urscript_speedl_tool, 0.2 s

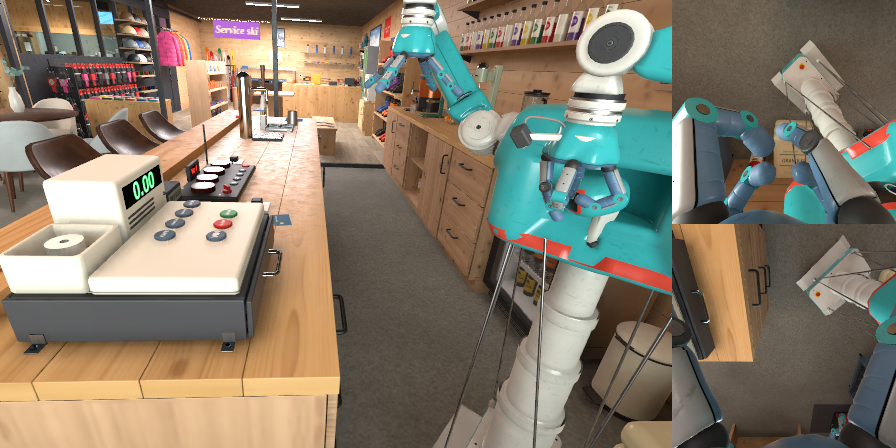R 148 52 750, 0 100 0, 75 0 -66, 126, tips 0 -103 101, 104 0 101, 0 104 101, -104 0 101. L 327 176 462, 0 100 0, -75 0 66, 6, tips 0 0 123, 19 0 91, 0 -19 91, -19 0 91. Camera 432, 2 41 91, 100 -5 0

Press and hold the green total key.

speedl(in_tool([0.001, -0.004, 0.095, 0.00, 0.00, 0.00]), a=5) # right
rq_move(0) # right
set_thumb([0.000, 0.000, 0.000]) # right
set_index([0.000, 0.000, 0.000]) # right
set_middle([0.000, 0.000, 0.000]) # right
set_ring([0.000, 0.000, 0.000]) # right
speedl(in_tool([0.005, 0.003, 0.091, 0.00, 0.00, 0.00]), a=5) # left
rq_move(243) # left
set_thumb([0.000, 0.000, 0.000]) # left
set_index([0.000, 0.000, 0.000]) # left
set_middle([0.000, 0.000, 0.000]) # left
set_ring([0.000, 0.000, 0.000]) # left
